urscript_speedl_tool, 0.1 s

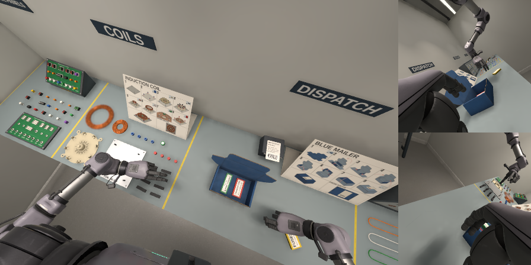R 360 814 -131, -1 100 9, -100 -2 10, 73, tips 15 3 124, 24 90 126, 5 91 125, -11 40 66, -27 37 60. L -210 765 67, 56 83 -7, -82 56 9, 96, tips 15 12 123, 26 -105 124, 5 -106 125, -11 -40 66, -27 -37 60. Base. Camera 1788, 0 93 36, 100 0 0

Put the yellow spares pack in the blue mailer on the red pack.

speedl(in_tool([0.148, -0.176, 0.030, 0.00, 0.00, -0.56]), a=5) # right
rq_move(61) # right
set_thumb([0.000, 0.000, 0.000]) # right
set_index([0.000, 0.000, 0.000]) # right
set_middle([0.000, 0.000, 0.000]) # right
set_ring([0.000, 0.000, 0.000]) # right
set_little([0.000, 0.000, 0.000]) # right
speedl(in_tool([0.000, 0.000, 0.000, 0.00, 0.00, 0.00]), a=5) # left
rq_move(0) # left
set_thumb([0.000, 0.000, 0.000]) # left
set_index([0.000, 0.000, 0.000]) # left
set_middle([0.000, 0.000, 0.000]) # left
set_ring([0.000, 0.000, 0.000]) # left
set_little([0.000, 0.000, 0.000]) # left
set_base([0.000, 0.000, 0.00])
